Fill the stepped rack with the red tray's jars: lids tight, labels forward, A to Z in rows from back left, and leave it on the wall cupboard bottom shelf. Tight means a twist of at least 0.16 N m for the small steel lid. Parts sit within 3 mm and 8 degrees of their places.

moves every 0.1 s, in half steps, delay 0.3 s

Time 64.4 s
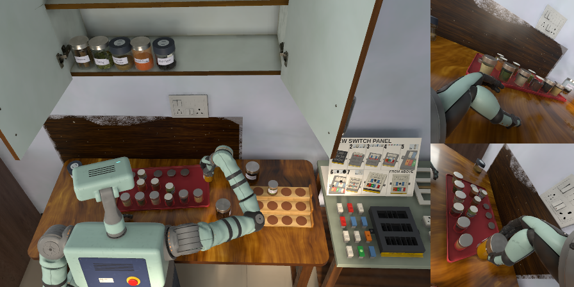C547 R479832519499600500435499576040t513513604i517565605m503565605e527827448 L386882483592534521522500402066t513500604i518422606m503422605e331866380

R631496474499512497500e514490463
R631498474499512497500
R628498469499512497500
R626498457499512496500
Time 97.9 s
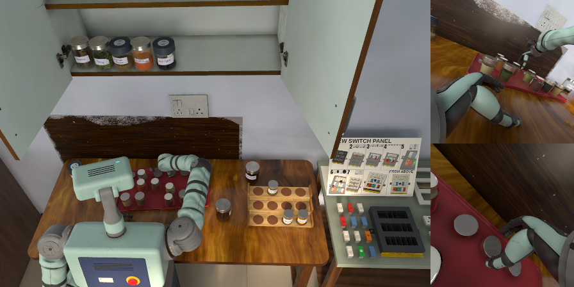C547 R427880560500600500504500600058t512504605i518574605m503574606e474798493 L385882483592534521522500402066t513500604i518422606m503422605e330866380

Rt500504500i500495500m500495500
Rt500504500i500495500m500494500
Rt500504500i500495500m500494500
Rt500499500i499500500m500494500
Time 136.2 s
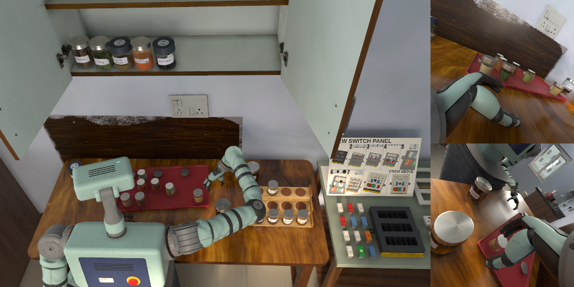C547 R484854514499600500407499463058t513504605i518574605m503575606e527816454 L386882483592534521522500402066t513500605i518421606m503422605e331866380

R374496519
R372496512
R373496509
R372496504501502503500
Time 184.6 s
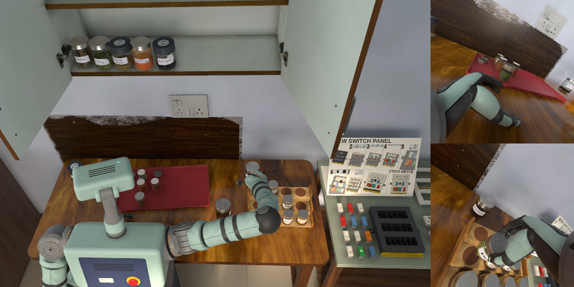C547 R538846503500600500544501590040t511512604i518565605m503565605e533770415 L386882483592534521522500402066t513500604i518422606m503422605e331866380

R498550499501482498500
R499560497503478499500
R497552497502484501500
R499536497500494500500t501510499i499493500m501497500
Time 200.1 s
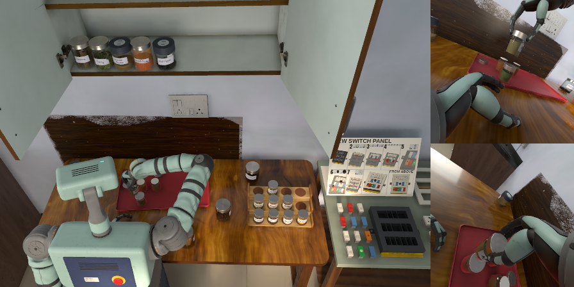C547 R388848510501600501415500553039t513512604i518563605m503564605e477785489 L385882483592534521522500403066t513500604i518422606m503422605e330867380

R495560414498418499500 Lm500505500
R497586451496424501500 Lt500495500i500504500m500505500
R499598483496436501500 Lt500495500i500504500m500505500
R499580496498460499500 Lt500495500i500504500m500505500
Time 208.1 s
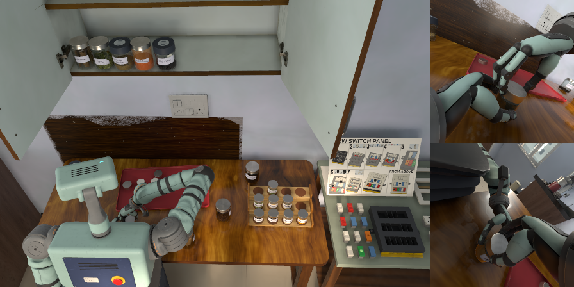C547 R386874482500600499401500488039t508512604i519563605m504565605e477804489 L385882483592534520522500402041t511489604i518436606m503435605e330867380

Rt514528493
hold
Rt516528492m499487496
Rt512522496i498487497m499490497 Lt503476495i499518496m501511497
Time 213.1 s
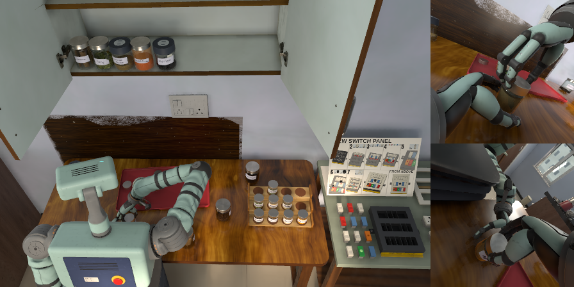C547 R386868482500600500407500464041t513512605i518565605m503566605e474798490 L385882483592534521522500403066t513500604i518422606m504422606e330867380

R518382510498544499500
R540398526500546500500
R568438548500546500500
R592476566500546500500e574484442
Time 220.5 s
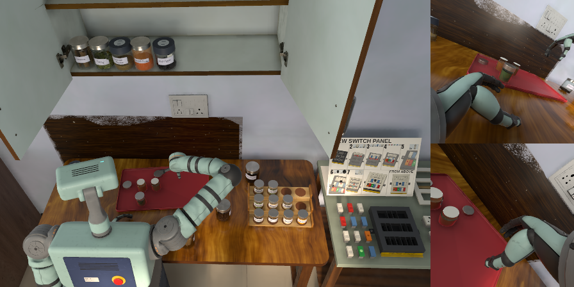C547 R444847532501600500489500599058t512504605i518575605m503574606e501778471 L385882483592534521522500403066t513500604i518422606m504422606e331867380

R370496518501476503500
R370496518502476501500
R370496518502474501500
R374504517501474503500
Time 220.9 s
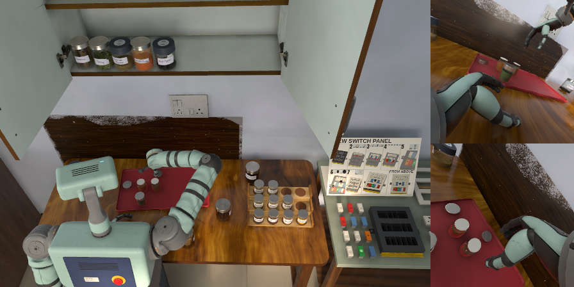C547 R410847537501600499467501594058t512504605i518575605m503574606e482780485 L385882483592534521522500403066t513500604i518422606m504422606e331867380

R394530516501476503500
R420558512503478503500
R458564507503484503500e458552505
R491554503502490501500
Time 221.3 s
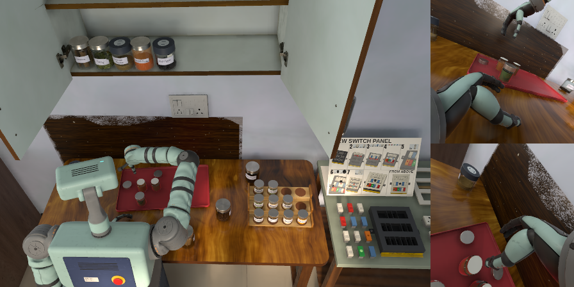C547 R385847540501600499452501588058t512504605i518575605m503574606e459785493 L385882483592534521522500403066t513500604i518422606m504422606e331867380

R502530501
hold
hold
hold
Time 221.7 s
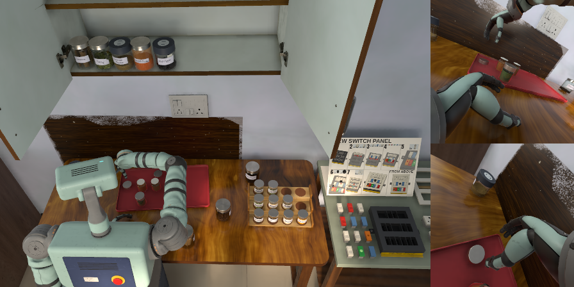C547 R370861543501600499439501579058t512504605i518575605m503574606e449795495 L385882483592534521522500403066t513500604i518422606m504422606e331867380

hold
hold
R503498497
R505498497
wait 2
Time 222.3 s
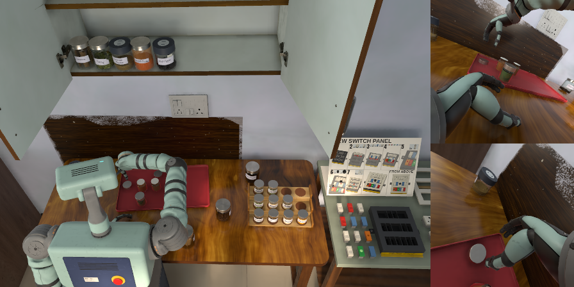C547 R370862543500600500439501579058t512504605i518575605m503574606e449796495 L385882483592534521522500403066t513500604i518422606m504422606e330867380

hold
R499514497
R499532497
R501552498
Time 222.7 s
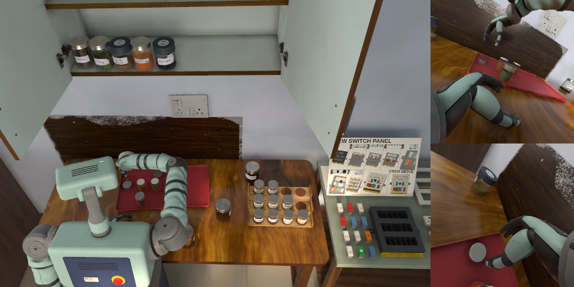C547 R371862543500600500439501579058t512504605i518575605m503574606e449796495 L385882483592534521522500403066t513500604i518422606m504422606e330867380

R501566498t500502500i500497500m501497500
R501564498502500501500t500504500i500495500m501495500
R499554496i500495500m500495500
R501540496t500504500i500495500m500495500
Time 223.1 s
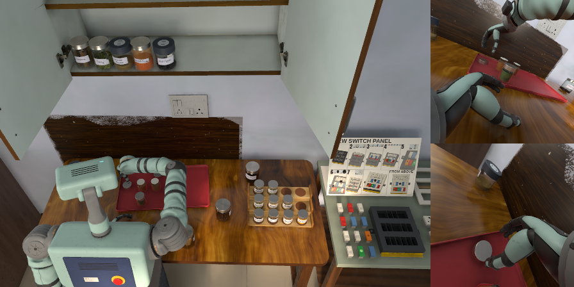C547 R370870543501600500439501579058t512504605i518575605m503574606e448801494 L385882483592534521522500403066t513500604i518422606m504422606e330867380

R501528498t500504500i500495500m500495500
R501514498i500495500m500495500
Rt500504500i500495500m500494500
Rt500499500i499500500m500494500
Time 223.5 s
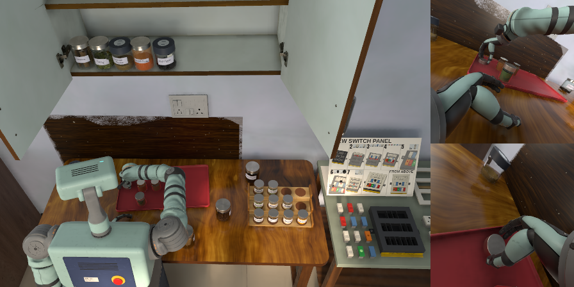C547 R370883543500600500439500579049t512508605i518569605m503569606e446810493 L385882483592534521522500403066t513500604i518422606m504422606e330867380

Rt501507499i500496499m500498499
Rt501517498i500491499m500497499
Rt502524496i500487498m500495498
Rt501522496m500493498
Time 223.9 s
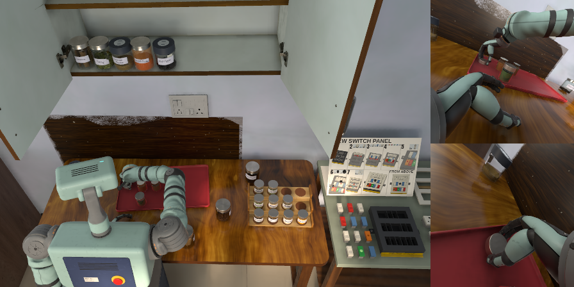C547 R370885543500600500439500579043t513509605i518565605m503563606e445812493 L385882483592534521522500403066t513500604i518422606m504422606e330867380

Rt501523495i499484496m500490497
R501494498
R501482498i499484497
R501466498m501491498
R501444498e508462507
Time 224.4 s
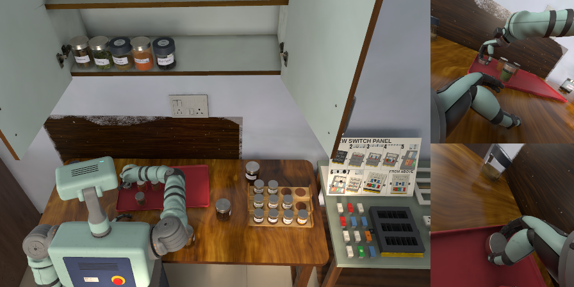C547 R370885543500600500439500579040t513512604i518565605m503564605e445812493 L385882483592534521522500403066t513500604i518422606m504422606e330867380

R505426497500498500500e515448507
R524414491500484500500e540444505
R547412486500470500500
R571438481498464499500
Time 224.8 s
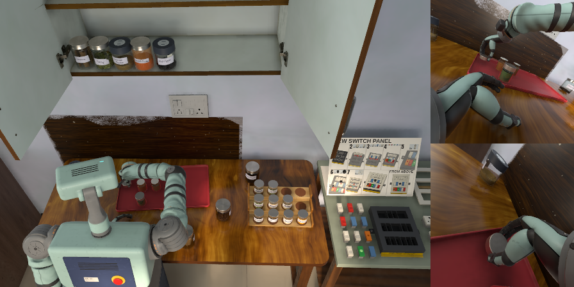C547 R370878543500600500439500579040t512512604i518564605m503563605e447807494 L385882483592534521522500403066t513500604i518422606m504422606e330867380

R585468479497462501500
R573484482497470501500
R551490485498480499500
R526494492
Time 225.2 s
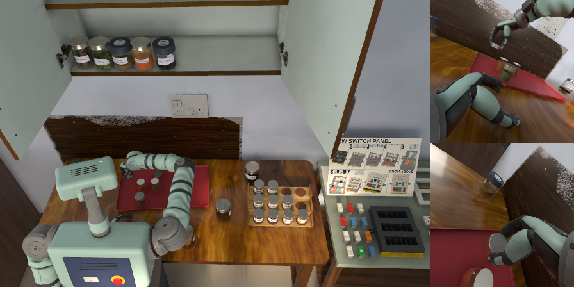C547 R380862540500600501425500566040t512512604i518564605m504563605e461796494 L385882483592534521522500403066t513500604i518422606m504422606e330867380

hold
R499498497500498500500
hold
hold
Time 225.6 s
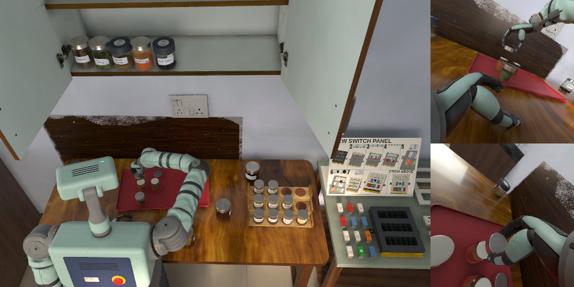C547 R391859538500600500416500554040t512512604i518564605m504563605e473796491 L385882483592534521522500403066t513500604i518422606m504422606e330867380

hold
hold
hold
hold
R499498496
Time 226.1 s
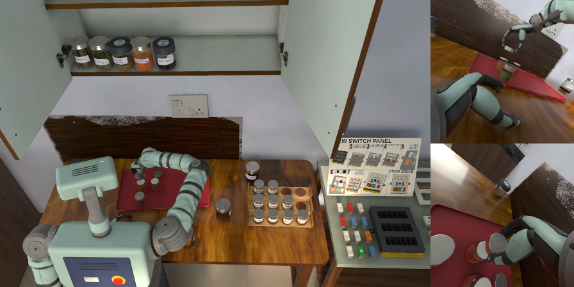C547 R391860538500600500415500553040t512512604i518564605m504563605e473796491 L385882483592534521522500403066t513500604i518422606m504422606e330867380

hold
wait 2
R498518499500486500500
R498538499500474500500
R498544499500478500500
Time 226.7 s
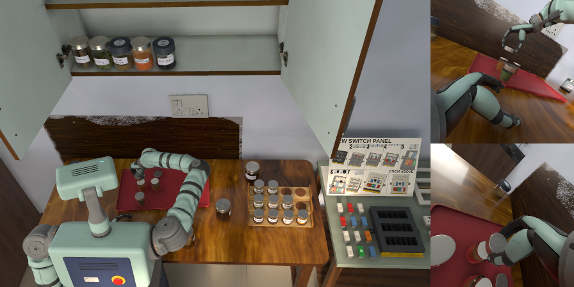C547 R391860537500600500415500553040t512512604i518564605m504563605e473796491 L385882483592534521522500403066t513500604i518422606m504422606e330867380

R500544500500486500500
R499534497
R501524496501502498500
R501512498501522498500e495486503
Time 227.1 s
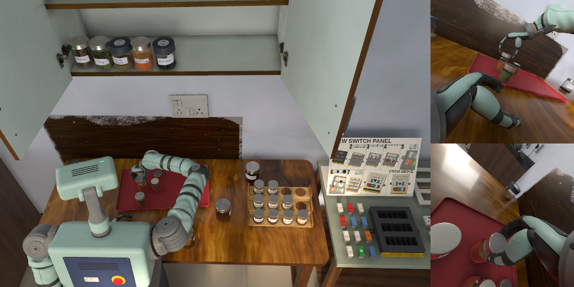C547 R391868538500600500408500540040t512512604i518564605m504563605e472803491 L385882483592534521522500403066t513500604i518422606m504422606e331867380

R501504498500546500500
R503504499500564500500t503523495
R503506499500576500500
R501504498500584500500
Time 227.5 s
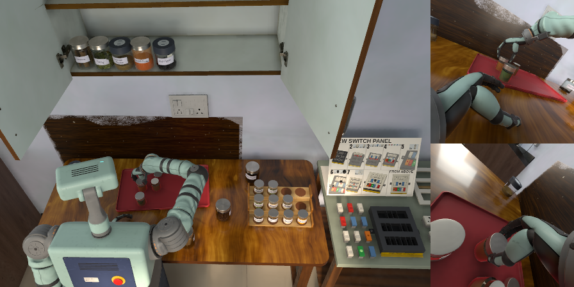C547 R391872538500600500413500549040t512512604i518564605m504563605e470805491 L385882482592534521522500403066t513500604i518422606m504422606e330867380

R501504498500588500500
R503504499501590498500
R503504499501592498500e437504511
R501504498501590498500
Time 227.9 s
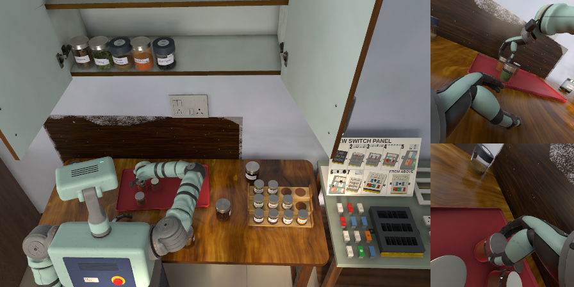C547 R391872538500600499454500589040t512512604i518564605m504563605e468802492 L385882483592534521522500403066t513500604i518422606m504422606e330867380

R503504499501590498500
R503504499501590498500
R501502498501592498500
R501502498501592498500
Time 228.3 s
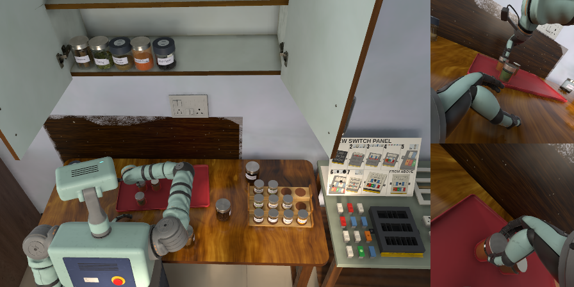C547 R391873538500600500513500599040t513511604i518564605m504563605e456803494 L385882483592534521522500403066t513500604i518422606m504422606e331867380

R501504496500588500500e412496486
R501504496500558500500
R501502498501522498500
hold
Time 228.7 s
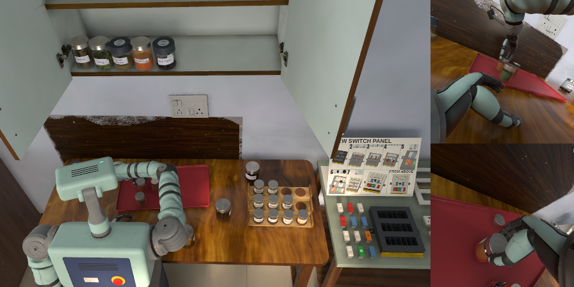C547 R392873538500600500579500562040t512511604i518563605m504563605e439804494 L385882483592534521522500403066t513500604i518422606m504422606e331867380

hold
R501486498502498501500
R501466498502488501500t504528494i499483496m500491498
R503444499500462500500t504529493i499482495
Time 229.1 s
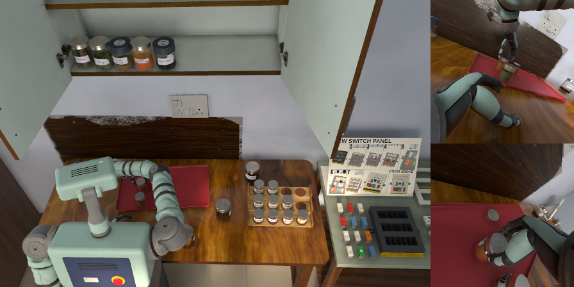C547 R392873538500600500588500547040t512511604i518563605m504563605e431803492 L385882483592534521522500403066t513500604i518422606m504422606e330867380

R501434496500438500500
R501434496500426500500t502529493m500490497
R501438496498422499500
R502442488497422501500
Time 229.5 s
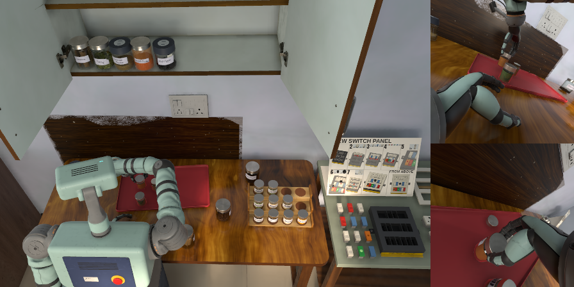C547 R391867538500600500581500559039t514511604i517564605m503563605e436798493 L385882483592534521522500403066t513500604i518422606m504422606e330867380

R501448479499420502500
R497462463500420500500
R495476450500420500500e571506488
R495488444499420502500e568512485
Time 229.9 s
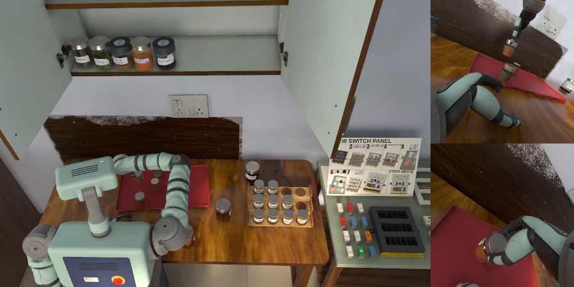C547 R391852536500600500527500596039t514511605i517563605m503562605e453791494 L385882483592534521522500403066t513500604i518422606m504422606e330867380

R496496442497420501500
R494498441498420499500t500529493
R494498441498422499500
R494498441497420501500
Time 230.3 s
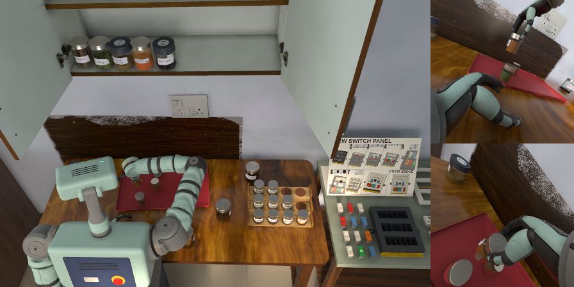C547 R390848527500600501473499596039t514511605i517563605m503562605e470792492 L385882483592534521522500403066t513500604i518422606m504422606e330867380

R493500443497420501500
R493500443496420501500
R492498441496420501500
R492498441498420499500
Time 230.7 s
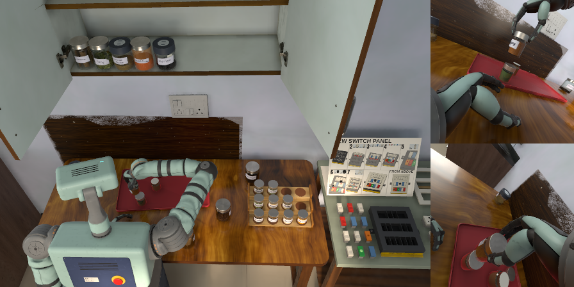C547 R389847513501600501417500556039t512511604i517563605m503563605e480796488 L385882483592534521522500403066t513500604i518422606m504422606e330867380

R492498442498420499500
R492498442496420499500
R492500441496420499500
R492504441496420499500
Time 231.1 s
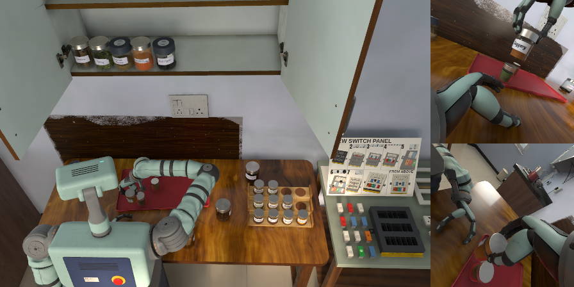C547 R388847500500600502400500498039t512511604i517563605m503563605e482798487 L385882483592534521522500403066t513500604i518422606m504422606e330867380

R493512445496420499500
R494526456496420499500
R496540467496420499500 Lt500495501i500502500m500502500
R497550482498420499500 Lt500493501i500504500m500504500
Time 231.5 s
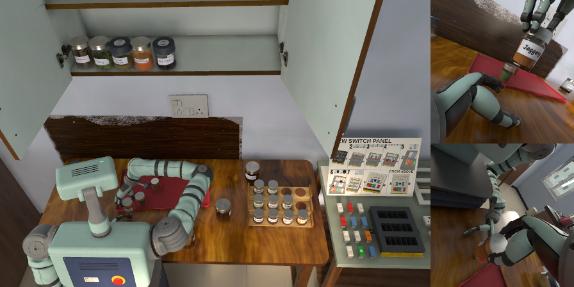C547 R387848489500600502415501447039t512511604i517563605m503563605e476803490 L385882483592534521522500403066t513500604i518422606m504422606e330867380

R498554493501420498500 Lm500504500
R499558496501424498500 Lt500496500i500504500m500505500
R499560496501430498500 Li500504500m500505500
R499554496501454498500 Lt500498500i500504500m500505500
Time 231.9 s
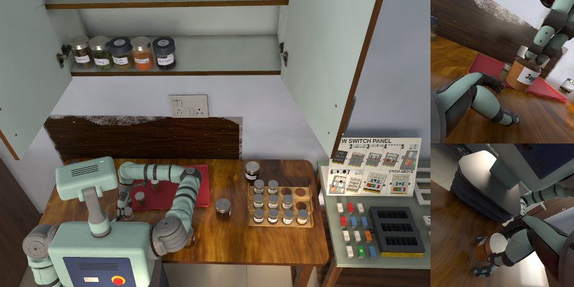C547 R386857483499600500462500407039t512511604i517563605m503563605e463810492 L385882483592534521522500403060t513496605i518424606m504423606e331867380

R499542497501480498500 Lt500497500i500504500m500505500
R501524498 Li500504500m500505500
Lt500497500i500505500m500506500
Lt500497500i500505500m500501500
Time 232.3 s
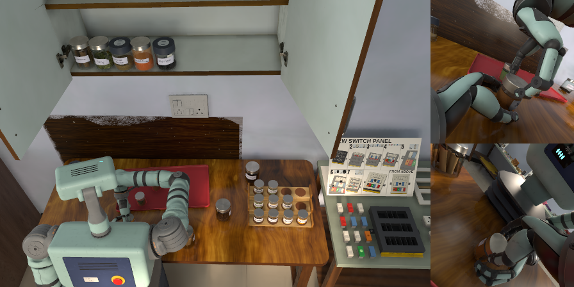C547 R386872482500600500512500401039t512511604i517563605m503563605e450817492 L385882483592534521522500403050t513492605i518429606m504430606e331867380

Lt500497500i500505500
Lt500496500i499503500m500503499
Lt500485498i499509499m500508498
Lt501476494i499516496m500511497
Lt502474493i500517496m500511497
Lt502473493i500519496m500513497
L501498496
